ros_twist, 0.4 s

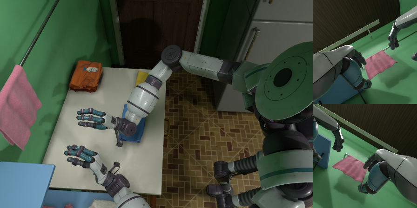R 885 -76 1056, 97 15 21, -23 11 97, 62, tips 21 17 153, 30 99 155, 6 99 155. L 882 99 1061, 97 -16 20, 21 10 -97, 61, tips 21 -17 153, 30 -99 155, 6 -99 154. Base. Camera 519 466 1963, 3 -59 -81, -100 -7 1

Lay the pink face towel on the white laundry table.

right_twist: {linear: {x: 0.118, y: 0.000, z: 0.063}, angular: {x: -0.01, y: -0.44, z: 0.01}}
right_gripper: {position: 0.062}
right_thumb: {thumb_x: 0.000, thumb_y: 0.000, thumb_z: 0.000}
right_index: {index_x: 0.000, index_y: 0.000, index_z: 0.000}
right_middle: {middle_x: 0.000, middle_y: 0.000, middle_z: 0.000}
left_twist: {linear: {x: 0.121, y: 0.000, z: 0.057}, angular: {x: 0.00, y: -0.45, z: 0.00}}
left_gripper: {position: 0.061}
left_thumb: {thumb_x: 0.000, thumb_y: 0.000, thumb_z: 0.000}
left_index: {index_x: 0.000, index_y: 0.000, index_z: 0.000}
left_middle: {middle_x: 0.000, middle_y: 0.000, middle_z: 0.000}
cmd_vel: {linear: {x: 0.000, y: 0.000}, angular: {z: 0.000}}
